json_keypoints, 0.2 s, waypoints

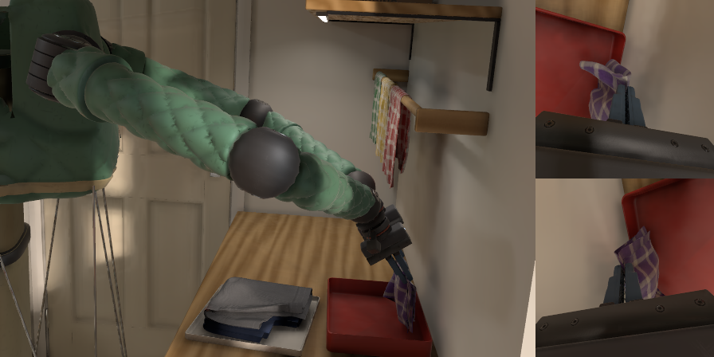R 861 -315 962, 55 -15 -82, -79 22 -57, 4. L 904 -161 961, 55 -15 -82, 79 -22 57, 2. Base. Camera 250 -1641 1529, 19 95 -23, 98 -18 5
{"right": {"points": [795.3, -296.6, 1060.5, 870.7, -317.4, 968.7, 851.5, -312.0, 954.9]}, "left": {"points": [838.8, -142.9, 1060.0, 913.3, -163.4, 967.5, 895.5, -158.4, 954.9]}, "base": [0.0, 0.0, 0.000]}

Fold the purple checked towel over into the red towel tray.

{"right": {"points": [803.7, -297.8, 1047.7, 884.9, -320.9, 961.4, 864.8, -315.3, 945.1]}, "left": {"points": [847.0, -144.9, 1047.3, 927.6, -167.0, 960.4, 908.8, -161.7, 945.1]}}
